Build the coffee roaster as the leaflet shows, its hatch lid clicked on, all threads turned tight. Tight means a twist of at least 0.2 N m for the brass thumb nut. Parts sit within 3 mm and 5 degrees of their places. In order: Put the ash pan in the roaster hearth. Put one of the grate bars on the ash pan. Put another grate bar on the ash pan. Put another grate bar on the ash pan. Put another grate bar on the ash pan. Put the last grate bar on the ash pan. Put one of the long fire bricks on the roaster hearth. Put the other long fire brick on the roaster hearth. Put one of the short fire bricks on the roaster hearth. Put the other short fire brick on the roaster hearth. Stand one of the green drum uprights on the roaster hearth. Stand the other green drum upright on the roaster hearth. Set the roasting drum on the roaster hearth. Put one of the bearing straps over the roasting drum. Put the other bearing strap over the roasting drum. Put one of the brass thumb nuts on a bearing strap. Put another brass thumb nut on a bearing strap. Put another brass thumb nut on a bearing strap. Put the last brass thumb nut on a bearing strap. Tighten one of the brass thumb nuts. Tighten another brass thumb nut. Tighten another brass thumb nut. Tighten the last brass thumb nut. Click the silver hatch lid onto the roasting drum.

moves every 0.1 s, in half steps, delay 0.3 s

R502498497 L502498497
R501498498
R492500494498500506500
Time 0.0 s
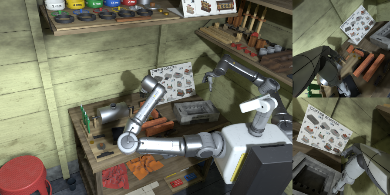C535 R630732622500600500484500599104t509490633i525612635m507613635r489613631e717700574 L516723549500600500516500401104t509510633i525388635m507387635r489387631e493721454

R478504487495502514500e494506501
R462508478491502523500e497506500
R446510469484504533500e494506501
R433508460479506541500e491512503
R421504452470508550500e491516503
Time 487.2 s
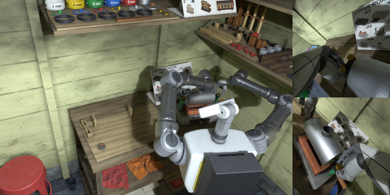C535 R655747619500600499437500578020t516533634i526569635m507567635r489544568e722700527 L587747602500600500595500468018t516466634i526432635m507432635r489457568e544674535

R497498498503602500500t501514496i499493498r500501497 L498498496500606497500t501486496r500499497e395500486
R496496499500604500500t501513496r500501497 L498498496500606497500t501486496r500499497
R497496500500604500500t501514496m499495498r500501497e427500559 L497498498501606498500t501486496r500499497e404522484
R496496499501596498500t501514496 L496496499501600498500t501486496
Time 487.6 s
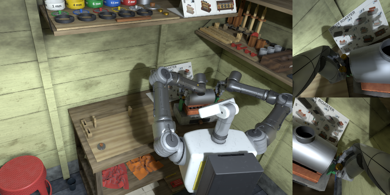C535 R655747618500600499495501600019t516533634i526569635m507566635r489544565e720699529 L586747602500600500556500417018t516467634i526432635m507432635r489457565e528670533

R497496498501560496500t501514496r500501499 L496496499501562498500t501486496r500499498
R500496497500522497500t501514496i499493498r500501499 L498496499501524498500t501486496r500498499
Rt501514496 Lt501486496
Rt501514496 Lt501486496
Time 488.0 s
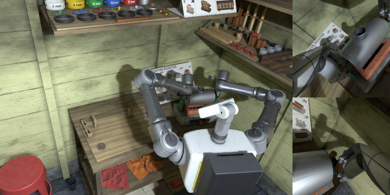C535 R655747619499600501568500573018t516533634i526569635m506566635r489545561e706700540 L586747602499600500477500403018t516467634i526432635m507432635r489455561e507674529

Rt501514496 Lt501486496
Rt500514496 Lt501486496
R495496497t500514496 Lt501486496
R495494497t500514496 L496496495t501486496
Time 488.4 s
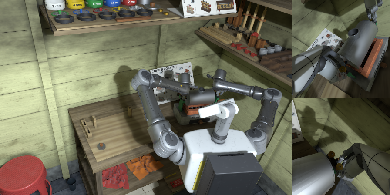C535 R655747619500600500571500570018t516533634i526569635m506565635r489546560e705699541 L586747602500600500473500404018t516467634i526432635m507432635r489453560e506674529

Rt500513496 Lt501486496
Rt500513496 Lt501486496
R497494498t500514496m501496499 Lt501486496
Rt500514496 Lt501486496
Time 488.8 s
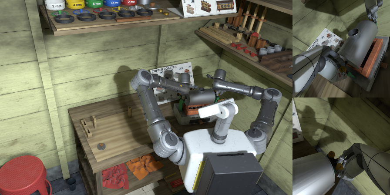C535 R655747619500600500571500570018t516533634i526569635m506565635r489546560e705699541 L586747602500600500473500404018t516467634i526432635m507432635r489453560e505674528

Rt500509498i499495499m500497499 L497496498500498500500t500491498i499505499m500504499
R495494497500496500500t500502500i500499500m499499500 L497496498500496500500t500498500i500501500m500501500
R495494497500482500500t500499500i500501500m499500500 L498496496500480500500t500501500i500499500m500499500
R497496498500446500500 L498496496500444500500e544488511
R500498497500414500500t500499499m500501499 L498498496500412500500i500499500m500499500
R501498496500400500500t500499500i500501500m500501499e560500452 L502498497500398500500t500500499i500499500m500498500e594486519
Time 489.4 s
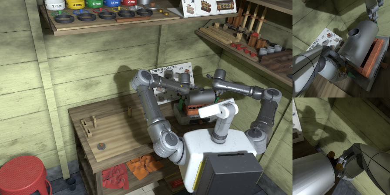C535 R655747619500600500570500571019t516533634i526570636m506566635r489546560e705699541 L586747602500600500474500403020t516467634i526432636m507432636r489453560e506674528

R500498497502398501500t500497500i500503500m500502499 L501498498500396500500t500502500i500496500m500496500
R497496498500400503500m500502499 L498498499500396503500t500503500e611504519
R497496498499400502500i500501500 L497500498499396502500
R498496499499400502500i500499500m500502500r500499501 L500498497499396502500e613526516
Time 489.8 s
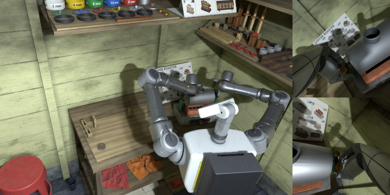C535 R655746618501600499513500599023t515531634i526572635m506569635r489546560e718699530 L586746602501600500539499408023t515469634i526430636m507429636r489453560e524670532

R498498499500412503500m501502501r500499503 L500498497499408502500
R498496499502450504500m501502501r500498505 L501498496500448503500
R497498498500484503500r500499504 L498500496499484502500r500501503
Lr500502505
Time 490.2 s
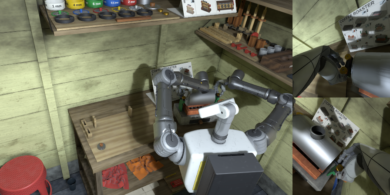C535 R654746619501600500442501582027t515529634i526573635m506571634r489546561e721699527 L586746602501600500592499461029t515472634i526427636m507427636r489453560e545674535

R496496495 L496498495r500503507
Lr500502507
R500498497 Li500501500r500501505
Lr500500503
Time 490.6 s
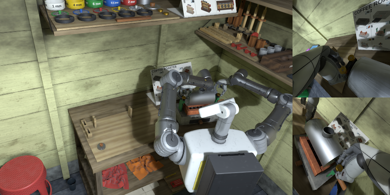C535 R654746619500600501431499572028t515528634i526572635m507572635r489544565e721699528 L586746602501600500597499475029t515472634i526427636m507427636r489454563e547675535

Rt500502500i499497500m500498500r500499506 L497498498t500497500i500504500m500503500r500500502
Rt501504500i499495500m500495500 Lt501495500i500506500m500506500
Rt500499500i500495500 Lt501495500i500506500
Rt500499500i500495500m500495500r500500502 Lt500500499i500506500m500506500
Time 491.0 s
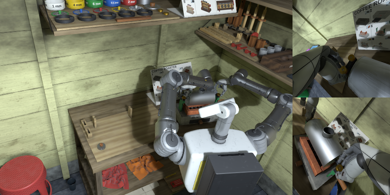C535 R654746619500600500431500573028t515528634i526572635m507572635r489544565e722699527 L586746602500600500597500475029t515472634i526427636m507427636r489456570e547675535

Ri500495500m500495500 Lt500501500i500501500m500506500
Ri500494500m501500500 Lm500506500
Ri500496500m500501500 Lt500497500i499504499m500501499
Rt501507499i500498499m500498499r500500499 Lt501491498i499507498m500502498r500500499
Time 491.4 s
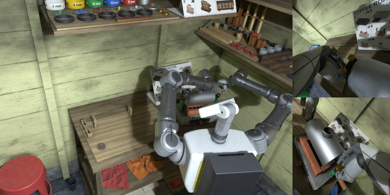C535 R654746619500600500431500573023t515528634i526566636m507567635r489543571e721699527 L586746602500600500597500475021t515470634i526433636m507434636r489456571e547675535

Rt501512497i499497498m499494498r500500497 Lt501488497i499507498m500503498r500500497
Rt501510498m500495498 Lt501489497
R500498497500512500500t501510498i499496498m500495498r500500497 L498498496500512500500t501489497r500500497
R500498497498550499500t501510498r500500497 L497498498502550501500t501489497i499507498m499504498r500500497
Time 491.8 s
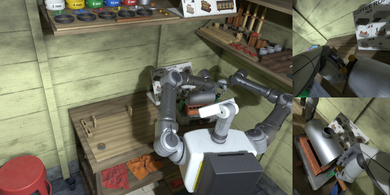C535 R654746619500600500431500573020t515529634i526564636m507566635r489543570e721699527 L586746602500600500597500475019t515470634i526434636m507436635r489456570e547675535

R498498496498582499500t501510498r500500497 L497498498501584498500t501489497r500500497e428476491
R493496495501598498500t501510498i499495499m499494498r500500497 L495498497501600498500t501487497i499508498r500500497
R495498497503602500500t501511497m499493497r500501497 L495498497501602498500t501486496i498509497m500504498r500499497
R498498499503602500500t501512497i499495499m499491497r500501497e456500542 L498498496500604500500t501486496r500499497e397504487
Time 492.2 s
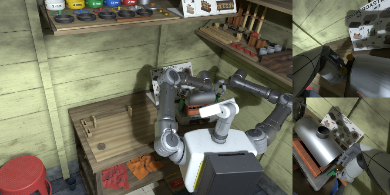C535 R655746619500600499451501587019t515530634i526564635m507566635r489544567e722699527 L586746602500600500588500452018t515470634i526434636m507436635r489456567e543673535

R500498497501602498500t500512497i499495498m500491496r500501497 L498498496500606500500t501486496i498510497r500499497
R498498496498604499500t500512497r500501497 L499498494500606497500t501487497m500505498e404520484
R496498495498594499500t500512497 L498498496500596497500t501487497r500499498
R496496495500556497500t500512497r500501499 L498496496502558497500t501487497
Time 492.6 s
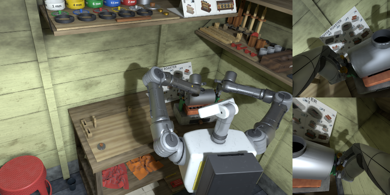C535 R654746619499600500533500594017t515531634i526563635m506567636r489545563e714698534 L586747602499600500520500402017t515469634i526434636m507436635r489455562e517671531

Rt500511497r500501499 Lt501486496r500498499
Rt500512497 Lt501486496m500504498
Rt500510497i499496499 Lt501486496
Rt500510497m499492497 Lt501488497i498508497m500504499
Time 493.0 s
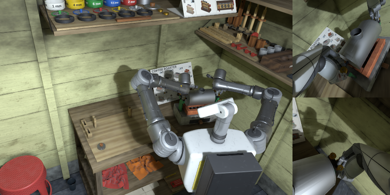C535 R654746619500600500571500571017t515531634i526563635m507567635r489546561e705699541 L586746602500600501475501403017t515469634i526434636m507437635r489454560e506674528

R496498495500498500500t500504499i500498500m500497499 L498498496500498500500t500495499i499504499m500502500
R497498493500492500500t500499500i500500499m501500500 L498498496500490500500t500501500i501500500m499500500
R499498494498460499500i500501500m500501500e523498484 L500500497498460499500i500499500m500500499
R500500497498424499500t500499500 L500500497498424499500t500501500m500499499e566486517
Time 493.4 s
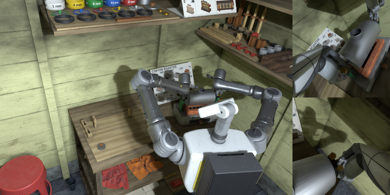C535 R654746619500600500570500571018t515531634i526563635m507567636r489546560e705699541 L586746602500600501476501403018t515469634i526434636m507436635r489453560e506674528

R501500496500404500500t500499500i500501500m500501500 L501498496499402502500i499499500
R503500495500398503500t500498500i500501500m500502500 L502496497500398503500t500502500i500498500m500499500
R501498496500398503500t499497500i500502499m500504500 L500498497499398502500t499504500i500494500m500495500r500501502e611498519
R498496496502400501500t500498500i499501499m500503499 L498498496499396502500m500493500r500502505
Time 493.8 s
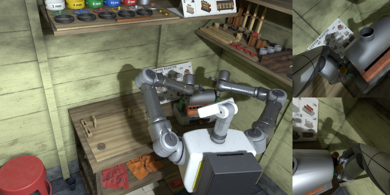C535 R654746619501600500539500592022t515530634i526566636m507569636r489546560e711698537 L586747602501600500515500401022t515471634i526432636m507433635r489453560e512672530

R497496498500400500500t500499500 L495498497500396503500t500501500m500494500r500501505
R497496500500402503500t500501500i500502500m500501500r500499503 L497500498500400503500t500499500i500499499m500498500r500501506
R497496500502432504500i500504500r500498505e493500507 L500500497499432502500t500497500r500501505
R498496499500472503500r500499506 L501500496499472502500r500501505
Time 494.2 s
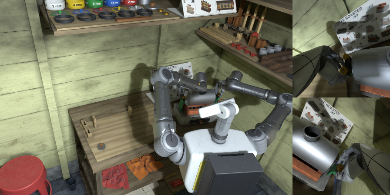C535 R654747618501600500465501594027t515527634i526568635m507572635r489546560e721699528 L586746602501600500580499439031t514474634i526427636m507428635r489454563e533671533

Ri500503501r500499506 Lr500501503
Rr500499505 Lr500501502
hold
hold
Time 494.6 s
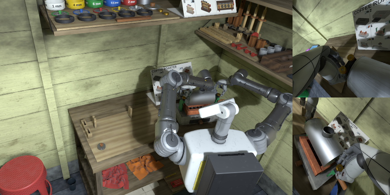C535 R654747619500600500431500573028t515528634i525572635m507573636r489545565e721698527 L586747602500600500597500476029t515472634i526427635m507427635r489456570e547676535

R500500500
R501502498 L498500499
Rr500500501
hold
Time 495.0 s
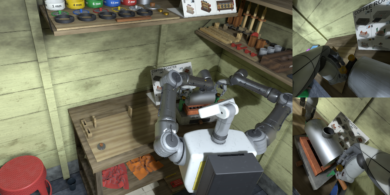C535 R654746619500600500432500573029t515528634i525573636m507573636r489543569e721698527 L586747602500600500597500475029t515472634i526427635m507427635r489456571e547676535

hold
Rt500501501i500497500m500497500r500500501 Lt500498500i500501500m500502500
Rt501504501i500494500m500494500 Lt501495500i500504500m500505500
Lt501495500
Rt501506500i500494500m500494500 Lt500500499i499504500m500505500
Rt500501499i500494499m500499499 Lt500501500i499504500m500505500
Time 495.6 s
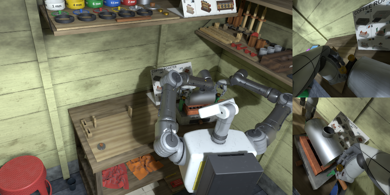C535 R655747619500600500432500573027t515529634i526571636m507572636r489543571e721698527 L586747602500600500597500475027t515471634i526427635m507428635r489456571e547676535

Rt501506498i500497499m500497498 Li500504500m500505500
Rt501512497i499497499m500495498r500500498 Li500504500m500501500
Rt502516496i499496498m499494498r500500497 Lt500496499i500500499m500501499
Rt501513497i499497499r500500497 Lt501491498i499501499m500503498r500500499
